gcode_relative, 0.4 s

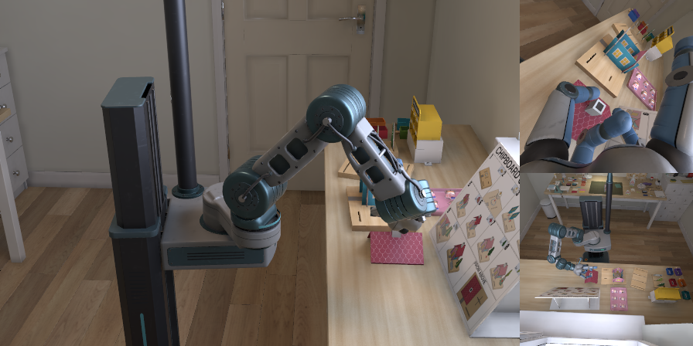R 473 -35 108, 9 81 -57, 99 -10 1, 38, tips 0 -28 158, 126 0 136, 0 29 158, 24 0 99. Base. Camera 109 -1387 856, 2 91 -42, 100 -3 -2

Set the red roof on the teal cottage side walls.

G91 G1 X0.1 Y-1.3 Z-3.5 A0.0 B0.3 C-0.1 S37.9
